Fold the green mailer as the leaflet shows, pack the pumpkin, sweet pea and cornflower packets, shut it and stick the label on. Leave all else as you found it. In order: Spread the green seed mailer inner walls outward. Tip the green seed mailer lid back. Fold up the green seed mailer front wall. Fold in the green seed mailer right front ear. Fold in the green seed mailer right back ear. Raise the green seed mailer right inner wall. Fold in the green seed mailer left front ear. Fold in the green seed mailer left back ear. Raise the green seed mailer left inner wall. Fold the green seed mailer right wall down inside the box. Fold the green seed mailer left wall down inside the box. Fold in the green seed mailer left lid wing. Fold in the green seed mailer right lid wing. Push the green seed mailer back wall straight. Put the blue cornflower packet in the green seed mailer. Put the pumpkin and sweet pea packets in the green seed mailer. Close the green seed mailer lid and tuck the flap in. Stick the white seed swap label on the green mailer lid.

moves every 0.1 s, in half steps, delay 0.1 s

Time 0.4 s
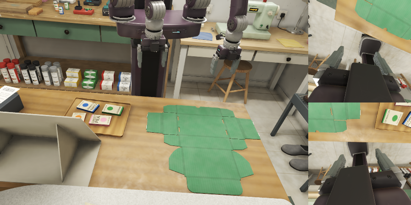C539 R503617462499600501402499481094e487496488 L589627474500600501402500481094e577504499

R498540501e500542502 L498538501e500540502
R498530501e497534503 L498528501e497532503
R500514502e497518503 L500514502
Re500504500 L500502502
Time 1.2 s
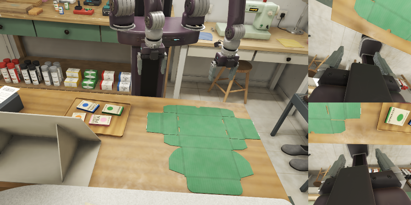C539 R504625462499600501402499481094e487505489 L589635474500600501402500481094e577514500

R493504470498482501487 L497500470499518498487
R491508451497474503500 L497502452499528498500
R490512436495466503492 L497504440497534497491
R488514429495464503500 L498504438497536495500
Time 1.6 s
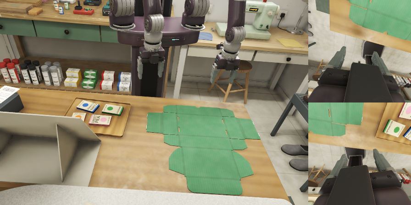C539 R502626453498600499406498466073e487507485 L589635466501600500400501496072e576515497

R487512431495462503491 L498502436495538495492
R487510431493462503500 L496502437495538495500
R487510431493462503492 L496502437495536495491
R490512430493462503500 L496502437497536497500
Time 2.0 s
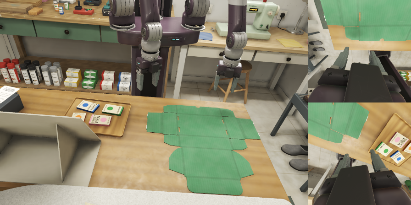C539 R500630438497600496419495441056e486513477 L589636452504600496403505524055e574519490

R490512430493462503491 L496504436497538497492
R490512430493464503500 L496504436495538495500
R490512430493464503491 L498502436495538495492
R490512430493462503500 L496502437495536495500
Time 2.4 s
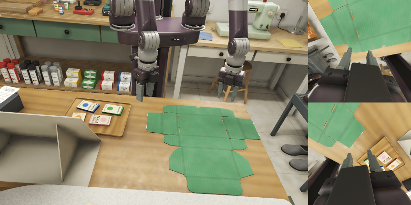C539 R498633422497600492439492421038e485519469 L589638437506600493414508550039e573525484

R490512430493462503492 L496502436495536497491
R490510430493462503500 L496504437495538497500
R490512430493462504491 L496504437495538495492
R490512430493462504500 L496502436495536495500
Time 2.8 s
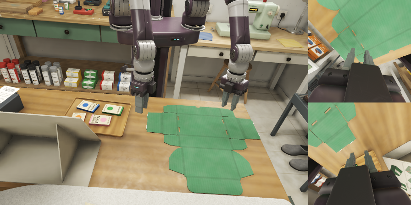C539 R496636407499599488464488408021e483527462 L588639423506599489432512572022e573531478

R491510430493462503492 L496502436495536497491
R491510432493462503500 L496504437495536497500
R491512430493462503494 L498504438495538495494
R490512430493462503500 L498502438497538495500
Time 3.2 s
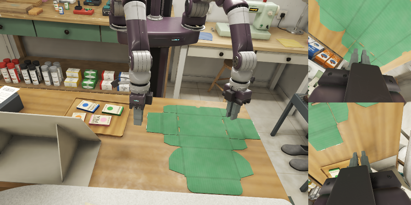C539 R494639392500599485492485402004e482536455 L587640409505599485455516588004e572540473

R491510434493464503495 L496502439497536495495
R494508447496470501500 L495502450495528497500
R494506462496478501500 L498500465494522499500
R498502481 L500498482496512499500
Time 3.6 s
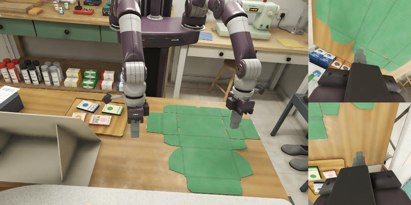C539 R492642378503598483516483403000e479549449 L587641396504598482478518596000e572550467

R499498496
R500496502498500500500
hold
L500498502500500500500
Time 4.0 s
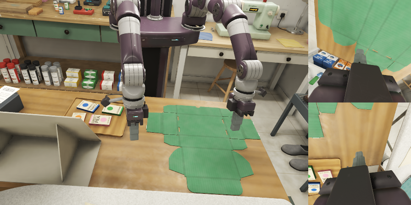C539 R491642377503598481518481404000e479552448 L587641395504598481481519596000e572553467

hold
hold
R501496504
hold
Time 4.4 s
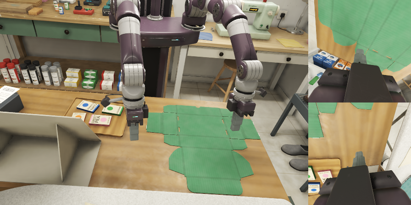C539 R491642377503598481518481404000e479552448 L587641394504598481481519596000e572553467

hold
R500498502
hold
B499503498
B498512494
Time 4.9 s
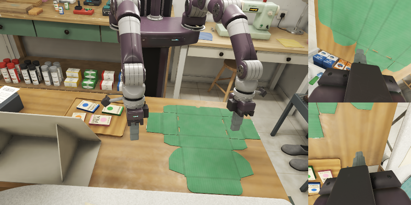C539 R492642377503598481518481404000e479552448 L587641394504598481481519596000e572553467

B496525488
B493538482
B491548477
B490556473
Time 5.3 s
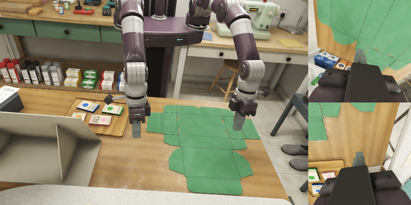C539 R494642381503598481515481403000e485551453 L590641395503598481485519597000e579553468

B490560470
B490561469
B490560470
B491555473
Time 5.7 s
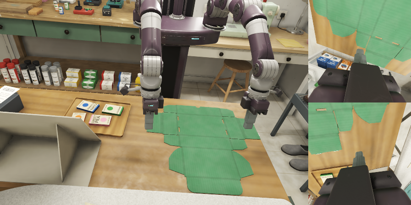C539 R505642391501598481507481402000e501552464 L602641398501598481493519598000e595553471

B492547477
B494537482
B496525488
B498512494
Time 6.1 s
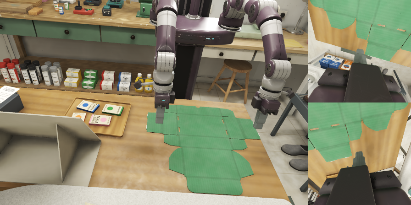C539 R514641399499598481500481402000e515552472 L611641398500598481500519598000e610553472

hold
hold
hold
hold
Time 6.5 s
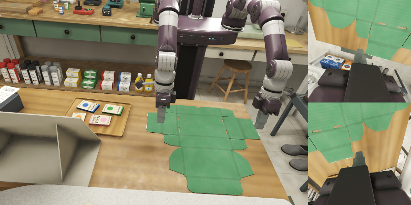C539 R514642400500598481498481402000e517552473 L611641398500598481501519598000e612553472

R502512504 L504514504
R498532504 L500534502
R494554502502500500500 L498554500502500500500
R492564500 L498564500
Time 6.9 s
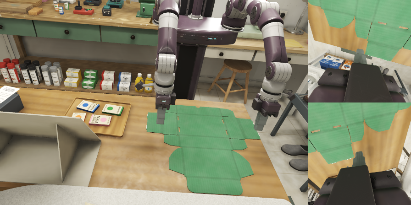C539 R515645400499598481499481402000e517554472 L612645398500598481501519598000e612556471

R492562502 L500564502502502500500
R496550504500500500500 L502552502
R498534504 L502538504
R500522504 L500524504
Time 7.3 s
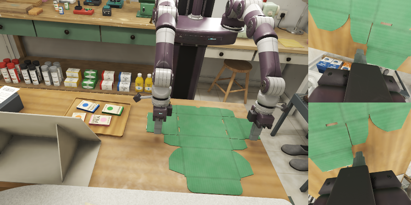C539 R513658400500599483499483401000e516566471 L612658398500599483502517599000e612569470

R500510504 L500510504
L500500502
hold
hold
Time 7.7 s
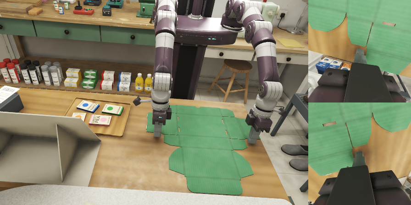C539 R513662400500598483499483402000e516570471 L612662398500598483502517598000e612573470

hold
hold
L500496506
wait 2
L500496504
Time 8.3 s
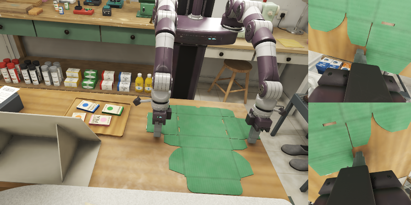C539 R513662400500598483499483402000e516570471 L612662398500598483502517598000e612572470

hold
hold
R500498502
R500500502 L500500502
